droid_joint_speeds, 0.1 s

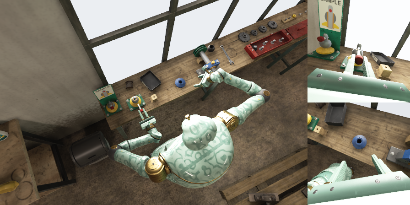R joints -32 82 39 131 -119 76 -14, 405 -358 165, 42 24 -87, 49 -87 -1, 76. L joints 60 35 -111 125 -7 -119 -38, 444 106 103, 100 -8 -3, -8 -100 -1, 22. Torso joints 335. Base. Camera 107 278 1355, 26 -21 -94, -54 -84 4

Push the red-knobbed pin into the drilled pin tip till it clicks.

[0.00, 0.00, 0.00, 0.00, 0.00, 0.00, 0.00, 0.31, 0.10, -0.10, 0.01, -0.23, 0.09, 0.06, 0.13, 0.89, 0.000, 0.000, 0.000, 0.00]
